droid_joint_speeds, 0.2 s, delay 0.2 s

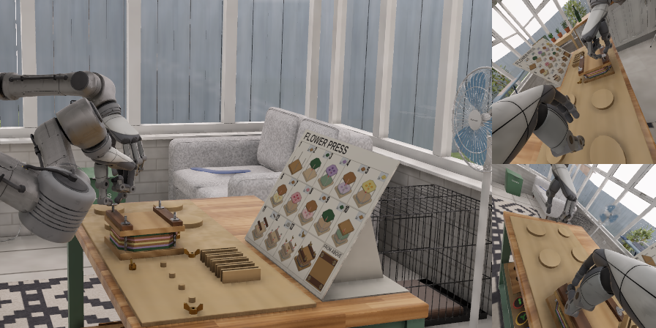R joints 56 25 -63 113 33 -80 54, 588 57 104, 1 3 -100, 82 57 3, 2, tips 18 38 122, 18 65 124, 7 48 73, -11 45 65. L joints 44 67 -40 99 95 -61 -28, 656 317 122, 0 0 -100, -51 86 0, 34, tips 14 -26 134, 25 -75 135, 6 -76 135, -11 -76 131. Torso joints 738. Base. Camera 274 -1629 526, 34 92 -19, 94 -34 3

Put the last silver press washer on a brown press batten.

[-0.03, -0.01, -0.02, -0.03, -0.04, 0.04, -0.01, 0.99, 0.000, 0.000, 0.000, 0.000, 0.000, 0.000, 0.000, 0.000, 0.000, 0.000, 0.000, 0.000, 0.00, 0.00, 0.00, 0.00, 0.00, 0.00, 0.00, 0.67, 0.000, 0.000, 0.000, 0.000, 0.000, 0.000, 0.000, 0.000, 0.000, 0.000, 0.000, 0.000, 0.000, 0.000, 0.000, 0.00]
